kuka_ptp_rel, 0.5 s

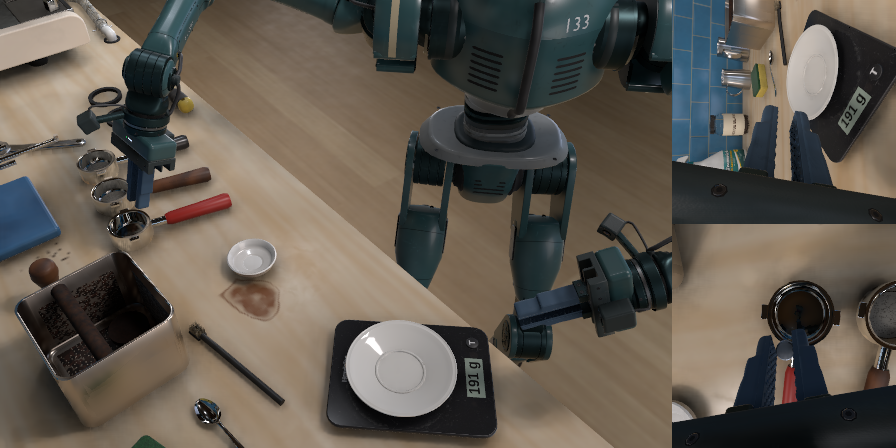R joints 42 109 -52 103 -91 64 40, 354 -601 91, 27 -21 -94, -62 -79 0, 15. L joints 60 30 -54 87 -75 51 -134, 550 -11 138, 18 -91 -37, -7 36 -93, 12. Torso joints 410. Camera 1045 -171 750, -71 -11 -70, -14 99 -1

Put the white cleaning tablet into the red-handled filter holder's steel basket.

R: PTP_REL {A1 -0.61, A2 -0.05, A3 -2.06, A4 -2.21, A5 0.09, A6 -2.23, A7 -0.32}
R: GRIP(11.8)
